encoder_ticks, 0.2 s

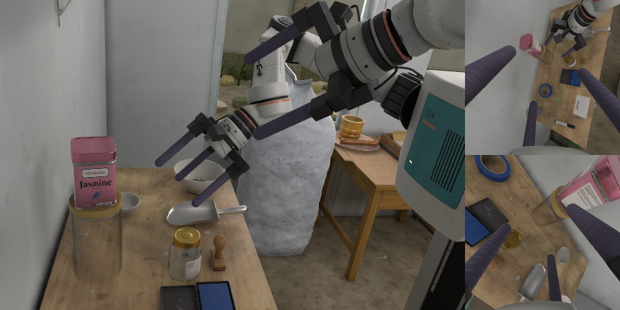R joints 109 36 73 115 33 71 -31, 683 -27 220, 72 19 -66, 65 16 75, 105. L joints 153 64 56 117 105 59 -42, 580 163 455, 54 -55 -63, -84 -39 -38, 116. Torso joints 703. Camera 754 679 617, -22 -88 -42, -98 19 12
3284,2462,2879,3354,2425,2859,1697,105,3792,2774,2684,3379,3238,2714,1575,116,703

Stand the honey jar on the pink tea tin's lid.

3251,2476,2855,3427,2334,2875,1758,102,3792,2774,2683,3380,3237,2713,1576,116,704
